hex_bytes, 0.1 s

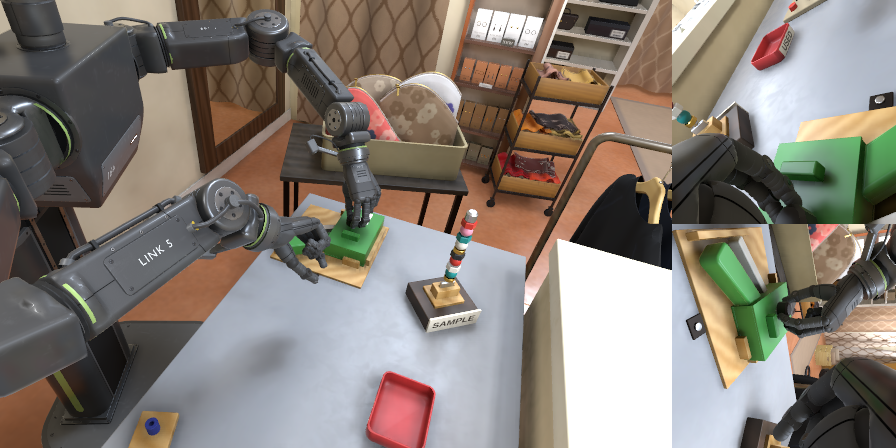R 6 457 454, 61 76 -24, 36 0 93, 12, tips 13 22 104, 13 56 105, 5 37 63, -8 34 55, -18 32 50. L 77 525 675, 0 100 1, -40 -1 92, 17, tips 12 -25 104, 20 -56 105, 5 -54 105, -8 -34 52, -18 -33 47. Base. Camera 585, 5 63 78, 100 -8 0

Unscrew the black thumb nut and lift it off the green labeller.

800800800800800800D928008008008008008008008008008008008008008008008148068017EF81F62DF818008008008008008008008008008018007EF800800800800800800
